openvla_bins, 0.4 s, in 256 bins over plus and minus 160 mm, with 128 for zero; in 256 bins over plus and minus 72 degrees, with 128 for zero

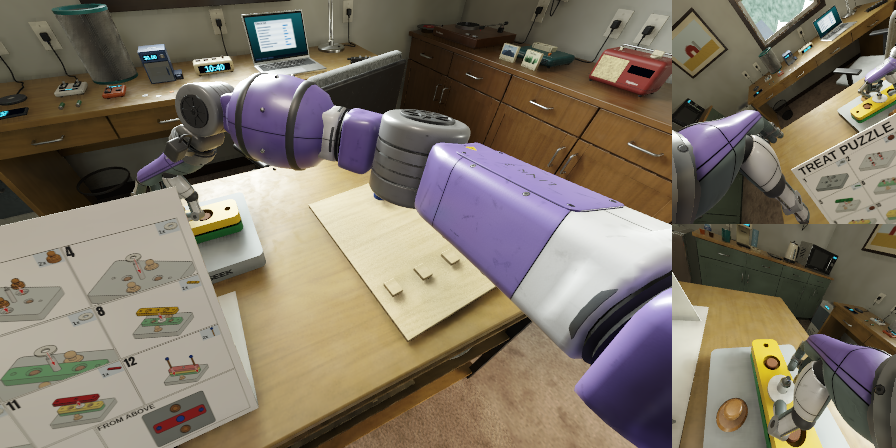R -292 -8 501, -6 85 53, -97 -18 17, 31, tips 16 15 107, 16 79 107, 6 43 75, -10 41 66. L -512 33 96, 0 70 71, 46 63 -62, 96, tips 15 12 123, 21 -106 124, 4 -106 125, -13 -107 122. Base. Head -27 45. Camera 439, 0 -70 -71

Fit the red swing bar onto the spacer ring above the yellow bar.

128 112 111 128 128 128 82 128 128 128 128 128 128 128 128 128 128 128 128 128 128 128 128 128 128 255 128 128 128 128 128 128 128 128 128 128 128 128 128 128 128 128 128
